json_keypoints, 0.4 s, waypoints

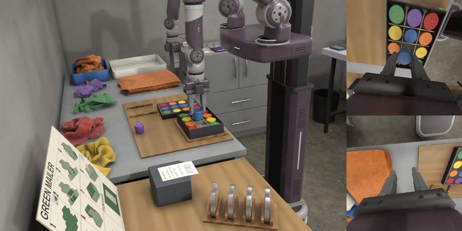R 312 -376 158, 0 1 -100, -11 99 1, 42. L 368 157 110, 1 0 -100, -100 3 -1, 39. Base. Camera 746 1337 634, -21 -89 -40, -96 26 -8
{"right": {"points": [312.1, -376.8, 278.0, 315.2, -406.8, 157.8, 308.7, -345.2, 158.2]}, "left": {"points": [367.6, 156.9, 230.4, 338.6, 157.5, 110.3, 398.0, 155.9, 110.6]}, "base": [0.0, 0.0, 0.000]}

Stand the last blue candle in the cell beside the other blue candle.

{"right": {"points": [312.3, -376.7, 278.1, 315.4, -406.7, 157.9, 308.9, -345.0, 158.3]}, "left": {"points": [358.6, 154.5, 228.4, 333.7, 153.6, 108.4, 383.2, 153.5, 108.3]}}
